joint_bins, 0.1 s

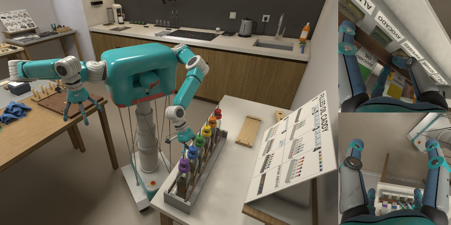R joints 76 100 -52 121 115 -99 -46, 331 -392 1140, 0 0 -100, 0 100 0, 126, tips 0 -73 123, 72 0 123, 0 72 123, -72 0 123. L joints 102 8 -110 60 -91 66 -74, 578 21 926, 40 24 -88, -76 -46 -47, 2, tips 0 2 122, 83 0 118, 0 -14 126, -84 0 117. Torso joints 471. Base. Camera 1132 -401 1627, -73 39 -57, 48 88 -2

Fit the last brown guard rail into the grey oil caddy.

128 128 128 128 128 128 128 255 128 128 128 128 128 128 128 128 128 128 128 128 126 127 127 127 127 127 128 0 128 128 128 128 128 128 128 128 128 128 128 128 128 128 128 128
